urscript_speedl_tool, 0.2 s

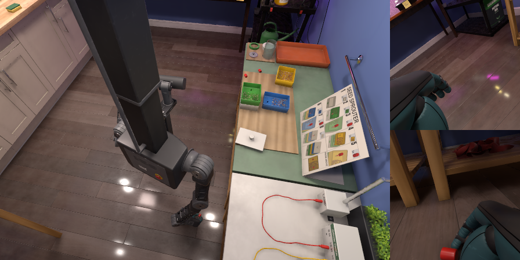R 1 1761 445, 36 74 56, 83 1 -55, 10, tips 15 29 124, 15 65 125, 6 43 72, -10 40 64. L -433 1245 1196, 8 100 -1, -45 3 -89, 96, tips 15 24 117, 21 -116 117, 4 -118 119, -13 -118 115. Base. Camera 1775, -1 81 59, 100 2 0

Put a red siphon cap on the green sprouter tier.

speedl(in_tool([0.000, 0.000, 0.000, 0.00, 0.00, 0.00]), a=5) # right
rq_move(233) # right
set_thumb([0.001, 0.006, 0.002]) # right
set_index([0.000, -0.005, 0.003]) # right
set_middle([0.000, 0.001, 0.006]) # right
set_ring([0.000, 0.000, 0.008]) # right
speedl(in_tool([0.000, 0.000, 0.000, 0.00, 0.00, 0.00]), a=5) # left
rq_move(0) # left
set_thumb([0.000, 0.000, 0.000]) # left
set_index([0.000, 0.000, 0.000]) # left
set_middle([0.000, 0.000, 0.000]) # left
set_ring([0.000, 0.000, 0.000]) # left
set_base([0.000, 0.000, 0.00])
